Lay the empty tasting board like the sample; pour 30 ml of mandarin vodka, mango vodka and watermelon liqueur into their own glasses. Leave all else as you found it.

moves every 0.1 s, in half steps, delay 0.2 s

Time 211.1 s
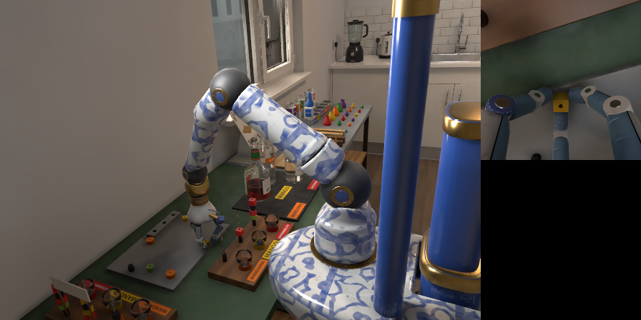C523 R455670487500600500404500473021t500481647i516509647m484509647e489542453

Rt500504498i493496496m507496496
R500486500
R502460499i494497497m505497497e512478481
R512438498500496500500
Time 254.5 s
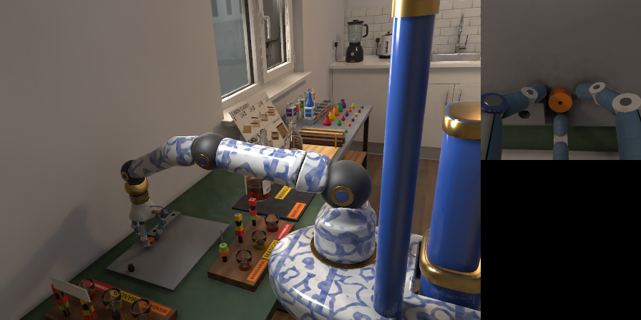C523 R405671497500600499416500446041t500472647i525514647m476514646e472581460

hold
Rt500506500i495497500m504498500
hold
Rt500506500i495497500m504498500
Rt500506500i495497500m504498500
Rt500506500i495497500m504498500
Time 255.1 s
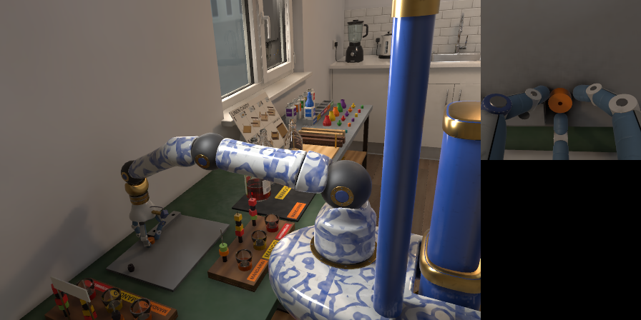C523 R405671497500600500416500446032t500477647i521512647m479512646e472582460

Rt500506500i495497500m504498500
Rt500502499i498499499m501499500
Rt500504498i494496497m505497498
R504486499t500505497i493496496m506496497
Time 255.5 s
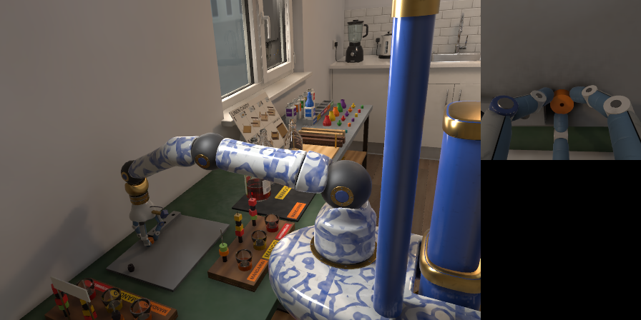C523 R405671497500600500416500446024t500482648i518510648m481511647e472581460

R511464494i494496497
R528448484m506497497e510422475
R557446470t500504498e522388460
R579450458500502500500
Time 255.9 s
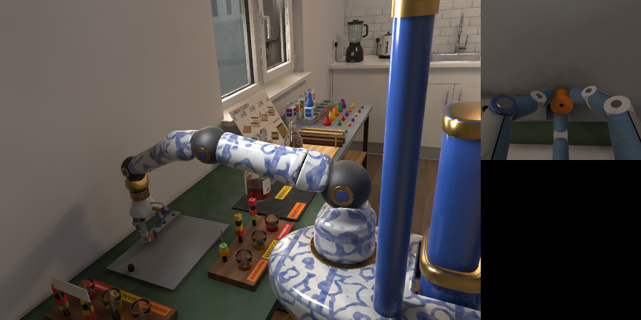C523 R407666496500600500416500446023t500482647i517510647m482510647e473577459

R585454453
R585458453
R585460453499502498500
R585460453
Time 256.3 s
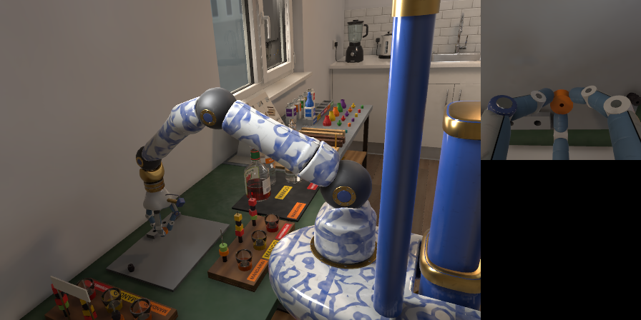C523 R424656487499600500416499446023t500482646i517510647m482510646e481552451

R585460453
R585458453499502496500
R585458451
R583460452499502498500
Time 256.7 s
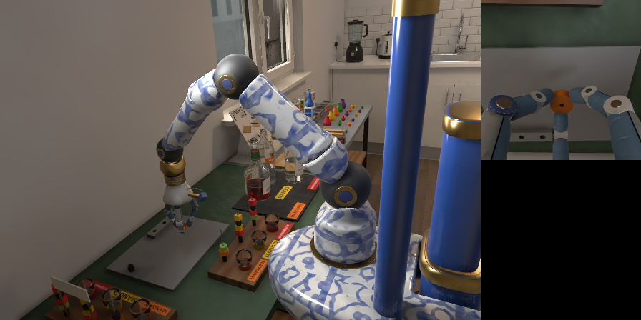C523 R443647477499600500415499447023t500482646i517510647m482510646e494533443

R584460454
R578464456
R564470465
R541480477
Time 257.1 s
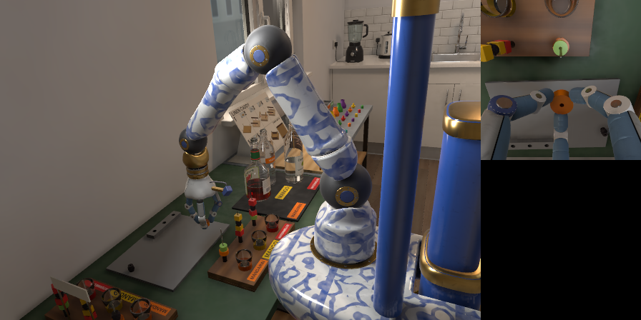C523 R462638467499600501415499448023t500482646i517510647m482510646e511520436

R516492490
R502498499499502498500
hold
R500500500499500498500
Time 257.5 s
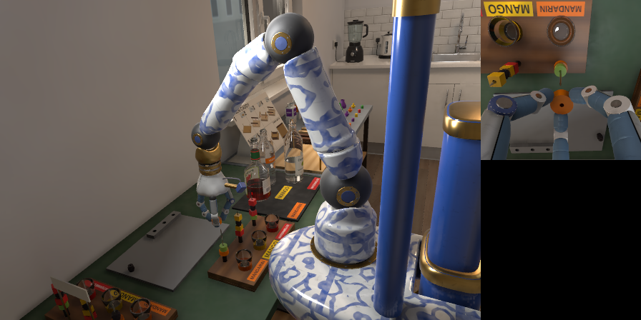C523 R469635463499600500415500448023t500482646i517510647m482510646e521516433

R500500500
hold
R504504499
R513514495
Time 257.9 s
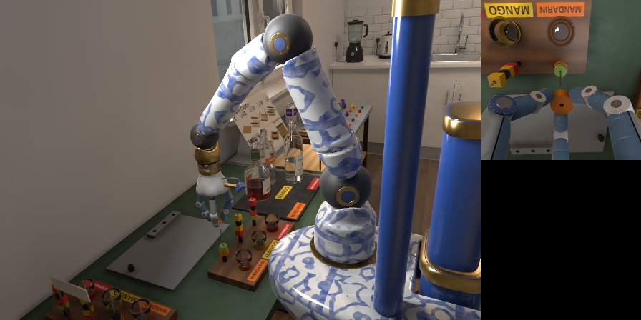C523 R469635463500600500414500448023t500482646i517510647m482510646e521516433

R513518495
R508516497
R502516499
R500516500
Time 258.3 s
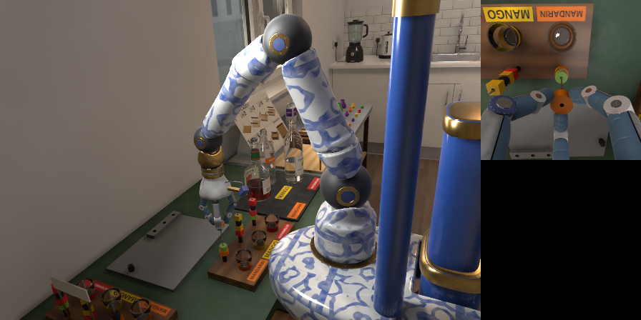C523 R471638462500600500414500448023t500482646i517510647m482510646e520516434

R500520500
R500528500
R498536501e471514502
R500544500e465518504
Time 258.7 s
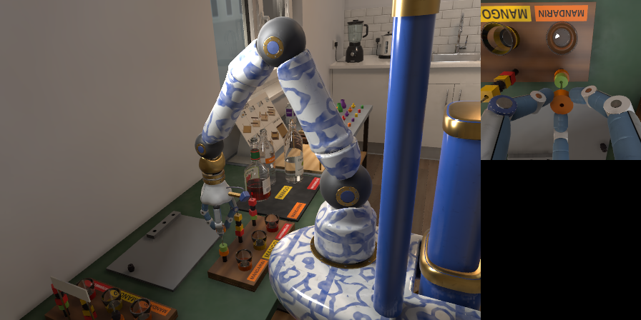C523 R471642462500600500414500448023t500482646i517510647m482510646e518517434

R500546500e465518510
R500538500e470516512
R500526500e482510508
Re492504503
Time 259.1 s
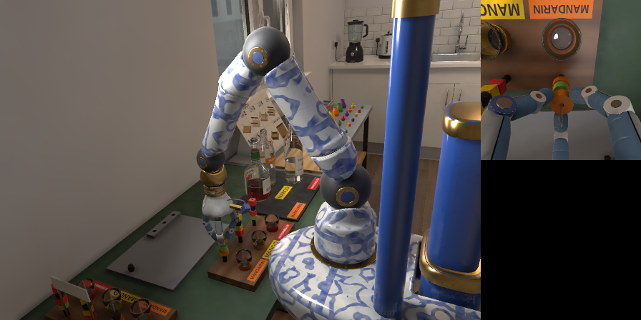C523 R471652462501600500414500448023t500482646i517510647m482510646e510521436

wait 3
Rt500502499i497498499m503499499
Rt500499500i499500500m501500500
Ri501501500m499500500
Rt500499500i502501500m498501500
Rt500498500i502501500m498501500
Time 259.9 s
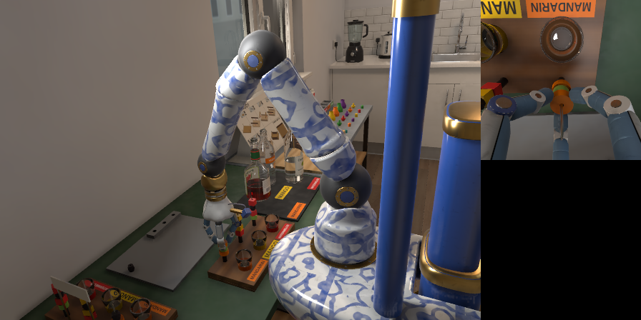C523 R471654462500600500414500448024t500481647i517510647m482511646e508522437

Rt500497500i502501500m498502500
Rt500494500i504502500m496502500
Rm498501500
hold
hold
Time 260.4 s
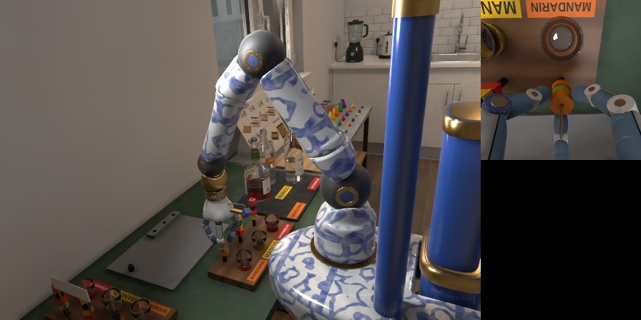C523 R471654462500600500414500448033t500476647i521512647m478513646e508522437

R501498502
R501496502
R500482500
R499458498
R494440500
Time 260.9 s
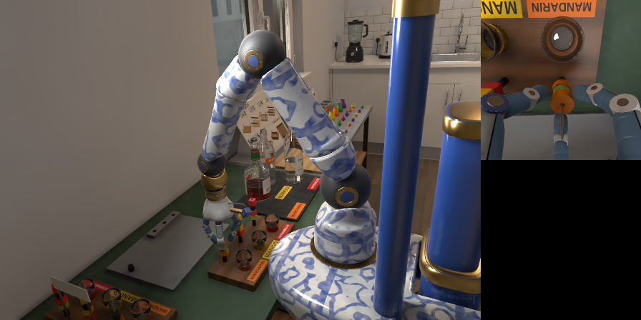C523 R471653462500600500414500448036t500474647i522513647m478513646e508522437

R484430501
R458448502
R427486502
R408520502
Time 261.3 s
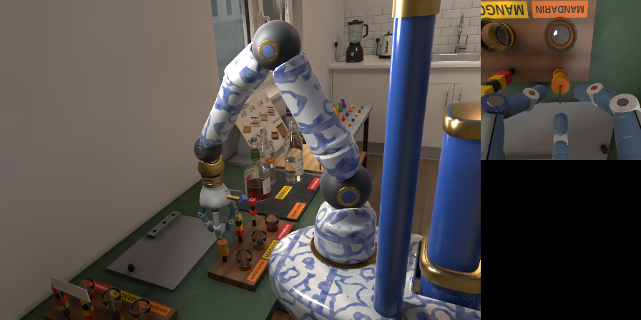C523 R470641462500600500414500448036t500474647i523513647m478513646e516518434

R403532502
R403532502501502502500
R404532504
R406534503e432556500
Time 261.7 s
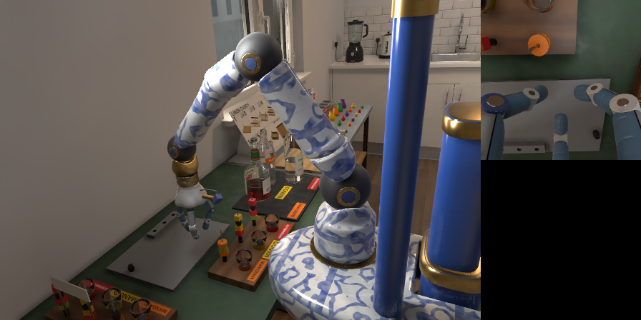C523 R451643462501600500414501448036t500474647i523513647m478513646e504524434

R406534503
R403534502
R403534502
R405532501
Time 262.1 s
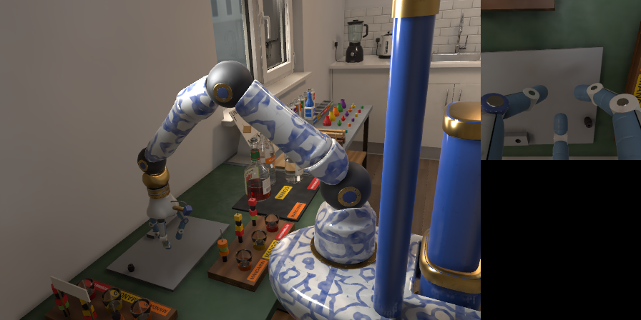C523 R430650462501600500414501449036t500474647i523513647m478513646e488537435

R403534502
R412532503
R429526503
R454516501501502504500
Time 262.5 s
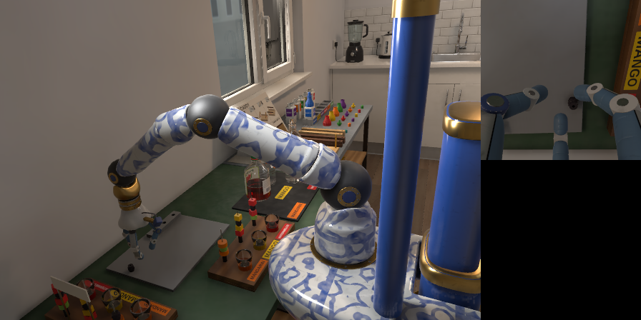C523 R409657462501600500414501449036t500474647i523513647m478513646e475555437

R479508501
hold
hold
hold
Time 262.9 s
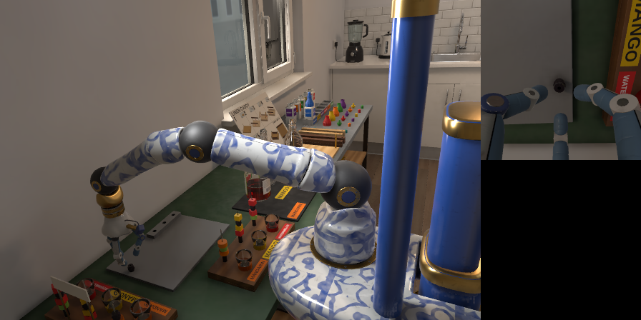C523 R398661463500600500413500450036t500474647i523513647m478513646e470567439

R502516499t500502499i497498498m502499499
R504532501t500505498i493496497m506497498
R504538501t500501500i498499500m502499500
R503538501t500503499i496498499m504498499
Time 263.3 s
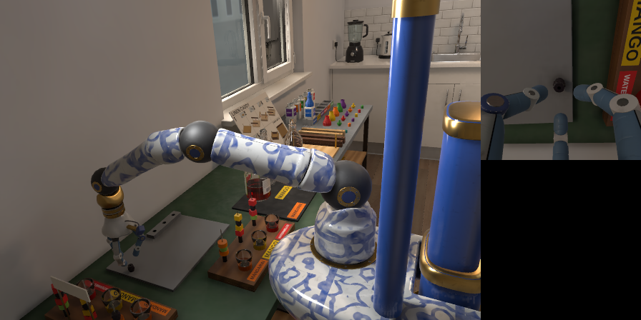C523 R399662463500600500413500450035t500474646i522513647m478513646e470567439

R503530501t500498501i503502501m498501501
R500518500
Ri503502501
R500502500
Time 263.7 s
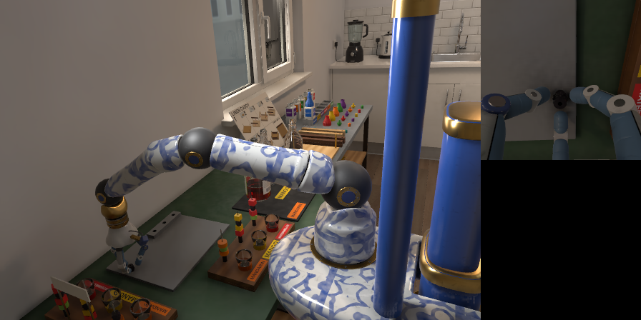C523 R399670463500600500413500450027t500477645i518511645m481511645e469571440

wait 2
Rt500502500i499499500m502499500
Rt500504500i497498500m503498500
Rt500504500m504498500
Rt500504500i496498500
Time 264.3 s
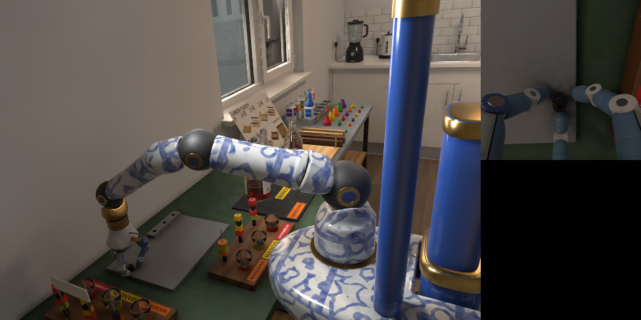C523 R399671463500600500413500450032t500476646i521512646m480512646e469572440

Rt500504500i496498500m504498500
Rt500504500i496498500
Rt500504500i496498500m504498500
Rt500504500i496498500m504498500
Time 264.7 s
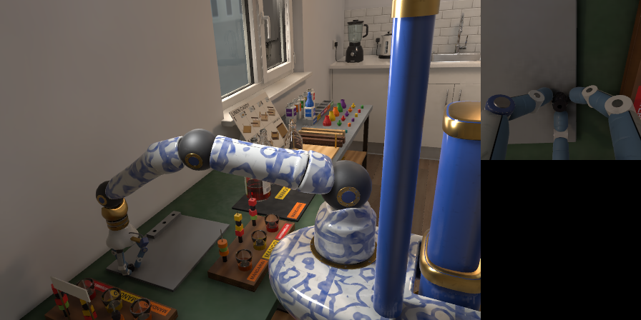C523 R399671463500600500413500450022t500481646i517510646m484510646e469572440

Rt500504500i496497500m504498500
Rt500502499i497498498m503498498
R502496499t500503498i495497497m505497497
R508476499
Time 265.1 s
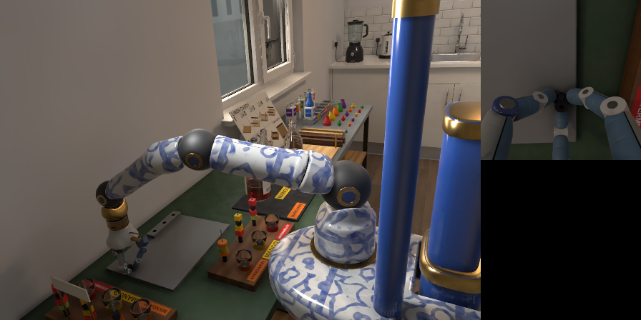C523 R399671463500600500413500450016t500484647i514508647m486508647e469572440

R519454500
R547446501
R577450501e541406484
R591452500499498498500e549406483
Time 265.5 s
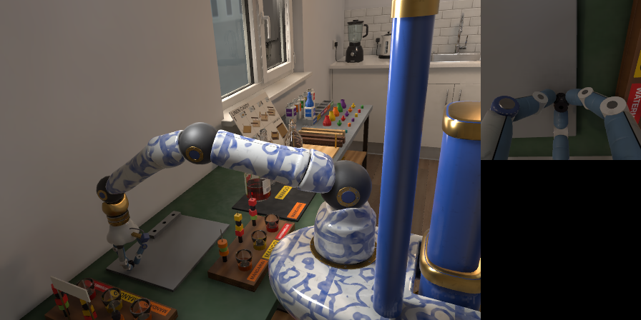C523 R401666463499600500413500450015t500485646i513508646m487508646e470566439

R592456498
R593460499
R593460499
R595458499
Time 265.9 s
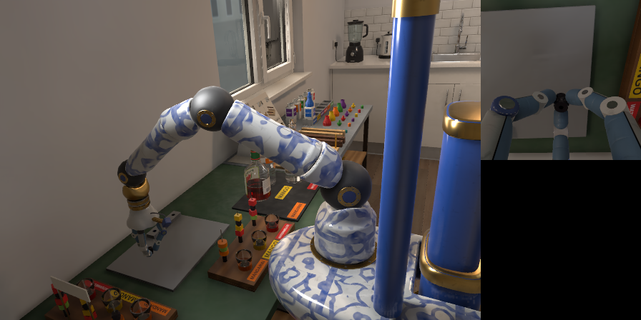C523 R419655463499600500414499449015t500485646i513508646m487508646e481546436

R595460499
R593460499
R595460499499498498500
R595460499
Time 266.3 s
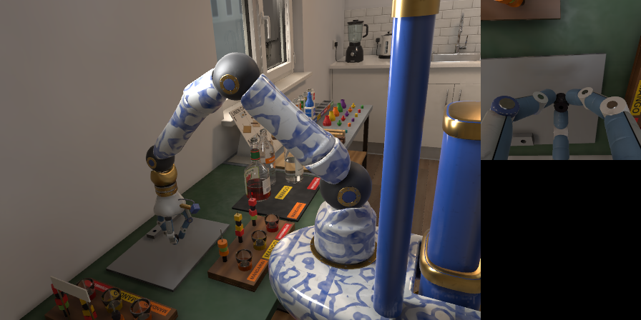C523 R440646463499600501414499449015t500485646i513508646m487508646e496530435

R591460500
R578466500
R559474499
R532486500
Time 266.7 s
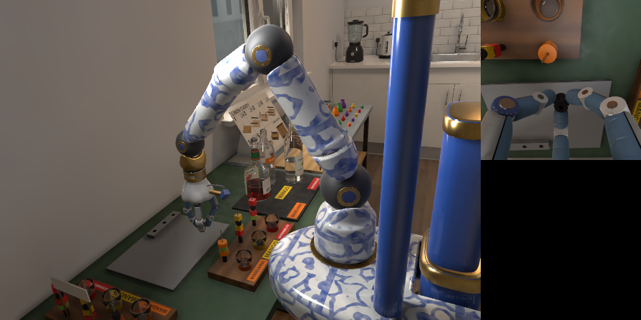C523 R461638463499600501414499448015t500485646i513508646m487508646e514519434

hold
hold
R500500500
R502500499
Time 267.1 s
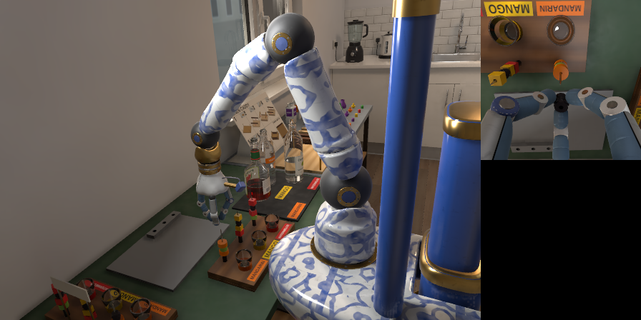C523 R469634463499600501414500448015t500485646i513508646m487508646e521516433

R509508497
R517518494
R511518496
R504516499
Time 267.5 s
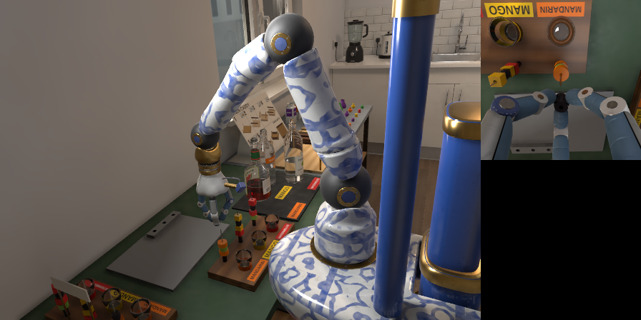C523 R470635463500600501414500448015t500485646i513508646m487508646e521516433

R500516500
R500516500498500501500
R500520500m503497498
R500524500
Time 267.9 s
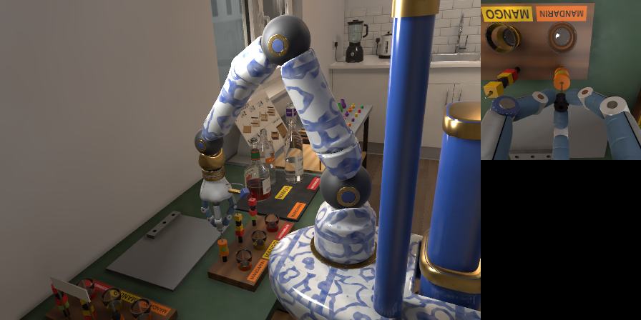C523 R471639462500600501414500448015t500485646i513508646m487508646e519517433

R499530498
R500534500
R501532502
R500524500
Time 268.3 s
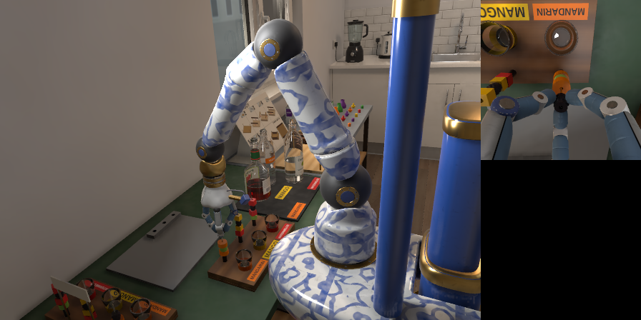C523 R471644462500600500414500448015t500484646i513508646m487507646e515518435

R499514498
R500504500
hold
hold
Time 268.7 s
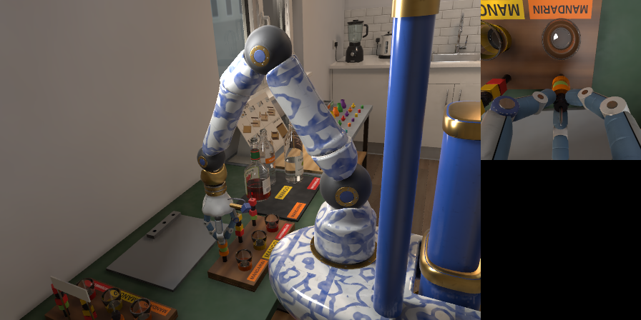C523 R471650462500600500414500448014t500485646i513508646m487507646e511521436

Ri498498499m503498499
Rt500501500i499499500m501499500
Rt500499500i501500500m499500500
Rt500498500i501501500m499501500
Rt500498500i502501500m498501500
Rt500497500i502501500m498501500
Rt500495500i505503500m495503500
Rt500489500i510506500m490506500
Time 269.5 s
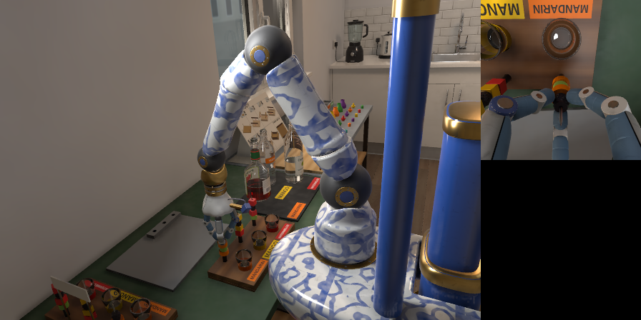C523 R471650462500600500414500448018t500483646i514508646m485508646e511521436

Rt500485500i514508500m486508500
Rt500483500i516509500m484510500
Rt500482500i517510500m484510500
Rt500482500i517510500m484510500
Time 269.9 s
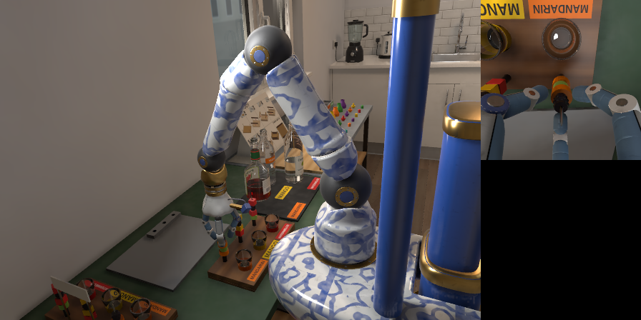C523 R471650462500600500414500448039t500472647i523513646m476513646e511521436

Rt500482500i517510500m484510500
Rt500482500i516509500m483510500
Rt500483500i516509500m484509500
hold
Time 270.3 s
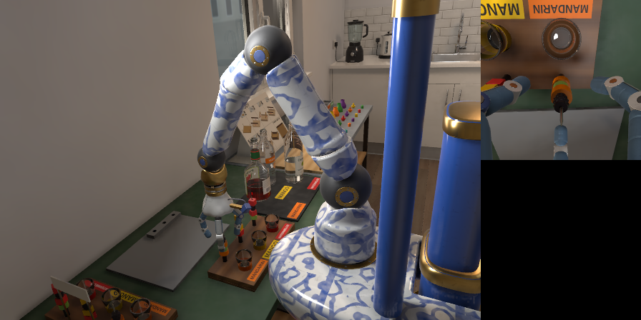C523 R471650462500600500414500448084t500449647i543525647m457525647e511521436

hold
hold
hold
hold
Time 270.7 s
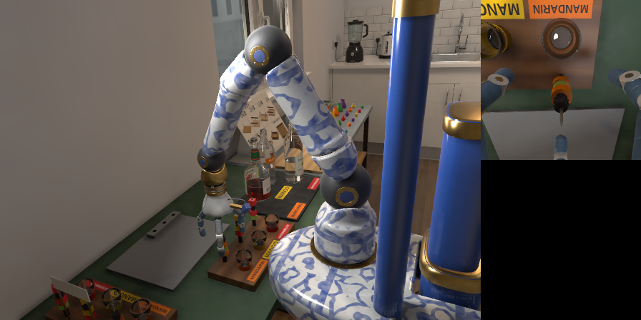C523 R471650462500600500414500448119t500433647i558534647m442534647e511521436

R500498500
R500496500
R500492500
R500472500
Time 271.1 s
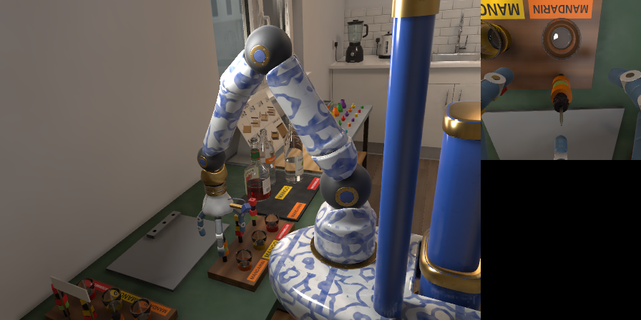C523 R471650462500600500414500448119t500432647i559534647m441534647e511521436

R501448502502500499500
R498430511507502502500
R492420526513506506500
R488424544520508510500
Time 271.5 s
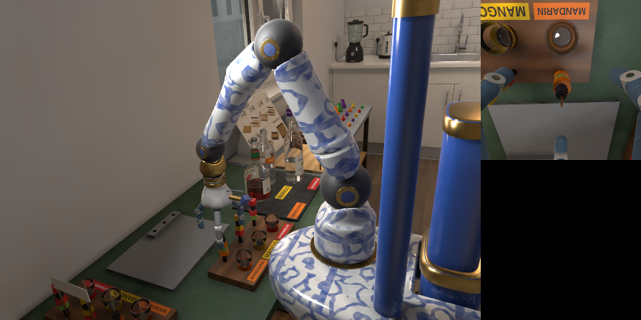C523 R471641463499600501414500448120t500432647i559534647m441534647e516518435

R484430558527508512500
R482434563530510513500
R481436566531510515500
R481436568531510515500
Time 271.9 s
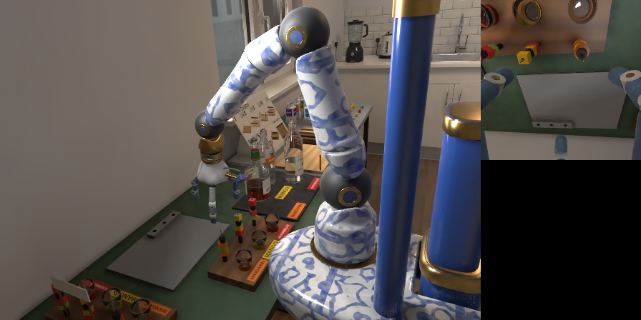C523 R468625473492598518412501453120t500432647i559534647m441534647e528514431

R481438566530510513500
R484448557527510512500
R487462543520508510500
R493478523512504504500
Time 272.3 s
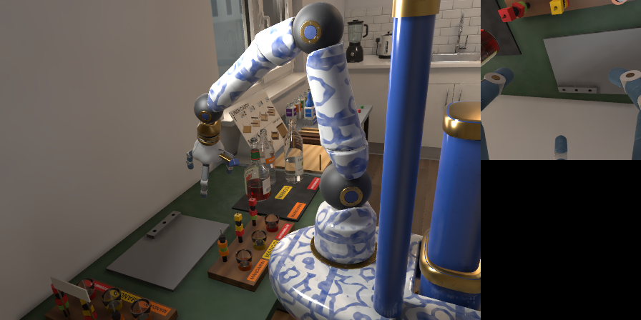C523 R463611488483590539408500460120t500432647i559534647m441534647e535512431

R498494507504500501500
hold
hold
hold
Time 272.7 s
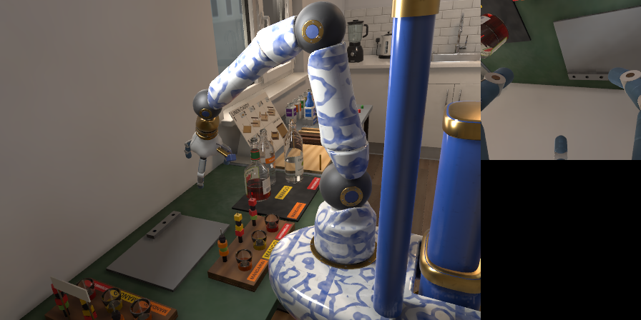C523 R462607493481587546407500463120t500432647i559534647m441534647e536512430

B498498500
B495494500
B492490500
B490486500
B487482500
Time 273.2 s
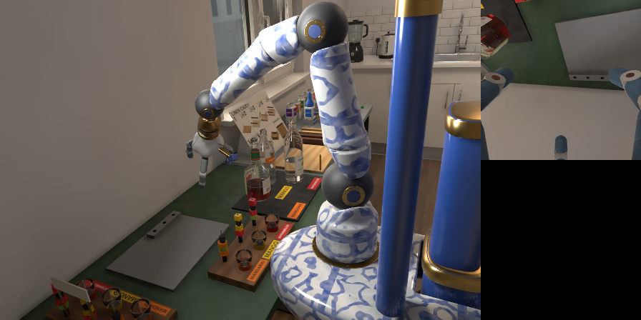C523 R464607494481587546407500463120t500432647i559534647m441534647e537512431

B483478500
B480474501
B478471501
B476469500
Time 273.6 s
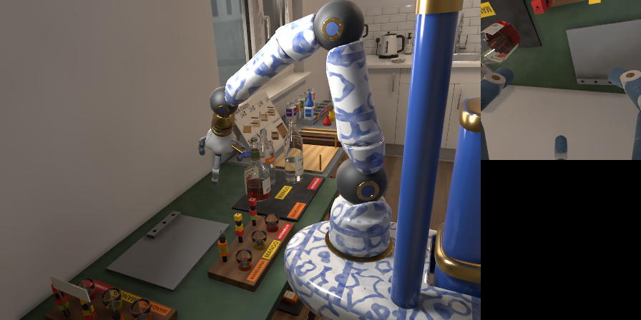C523 R474607498481587546407500463120t500432647i559534647m441534647e546512435

B474466500
B472463500
B471462501
B470461501
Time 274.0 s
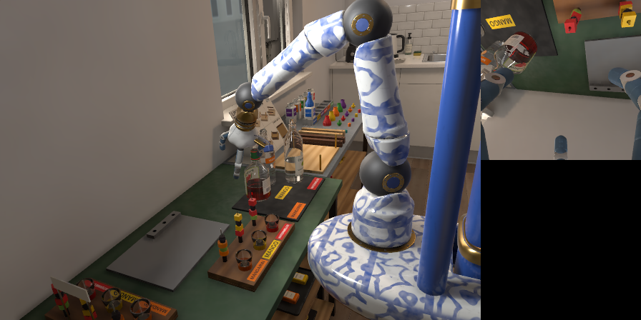C523 R490607505481587546407500462120t500432647i559534647m441534647e562512442

B470460500
B469459500
B469459501
B469459501
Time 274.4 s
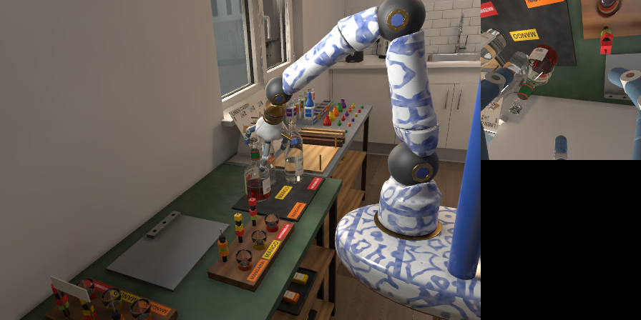C523 R510607514481587546407500462120t500432647i559534647m441534647e582512451

B470460500
B470461500
B471463500
B473465500
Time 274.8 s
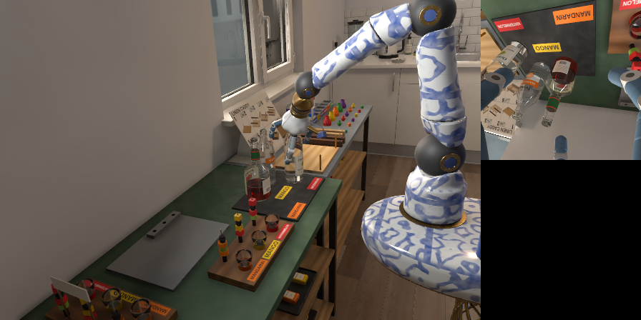C523 R531607523481587546407500462120t500432647i559534647m441534647e603512460

B475467501
B477469501
B479472500
B481476500
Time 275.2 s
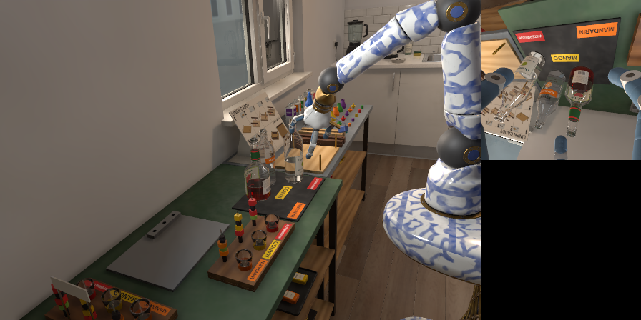C523 R549607531481587546408500462120t500432647i559534647m441534647e621512468

B484480500
B487483500
B491487500
B494492500
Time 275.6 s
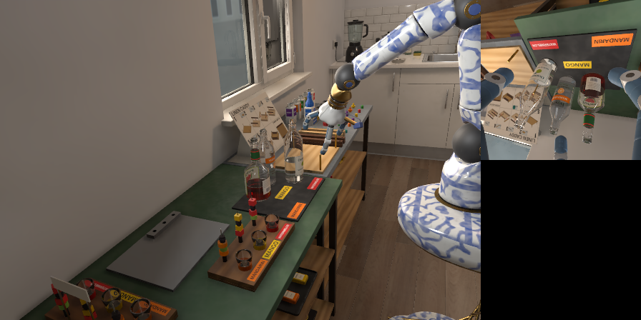C523 R561607536481587546408500462120t500432647i559534647m441534647e634512473

B496496500
hold
hold
hold
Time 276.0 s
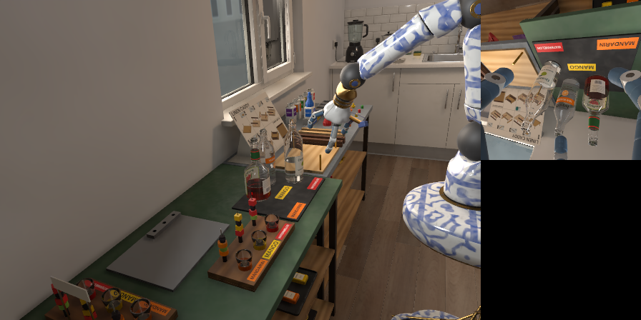C523 R564607537481587546408500462120t500432647i559534647m441534647e639512475

hold
hold
Rt500502501i496498501m504498501
Rt500495499
hold
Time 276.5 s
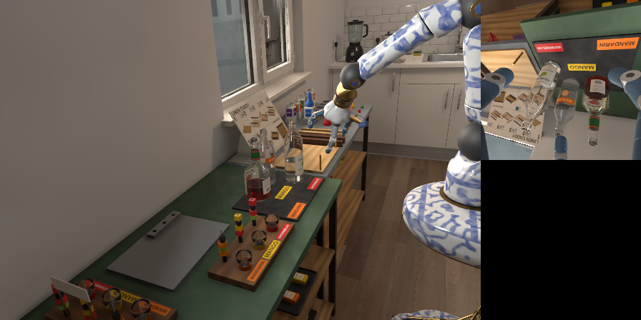C523 R564607537481587546407500462120t500432647i559534647m441534647e639512475

Ri496498501m504498501
Rt500495498m504498500
Rt500495498m504498500
Rt500495499m504498501
